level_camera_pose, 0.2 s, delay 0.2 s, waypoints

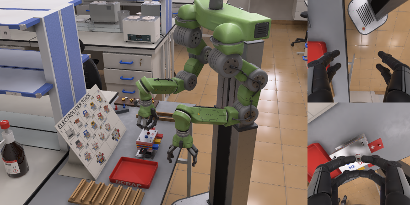R -61 943 1464, 3 100 4, 66 -5 75, 10, tips 18 -13 130, 18 13 130, -18 6 128, -18 -6 128. L 102 985 1240, 0 100 1, 96 0 -28, 93, tips 18 54 147, 18 -54 147, -18 -55 146, -18 55 147. Base. Camera 1076, -2 48 88, 100 4 0
R485736616503600504566495575010t500500500i500500500m500500500r500500500 L526746560500600501596500472093t500500500i500500500m500500500r500500500 B500500500

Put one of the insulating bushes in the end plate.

R493737601508600498520500598000t500506497i500490495m500497498r500503498 L525746560499600501596501472094i500499500m500499500r500501500
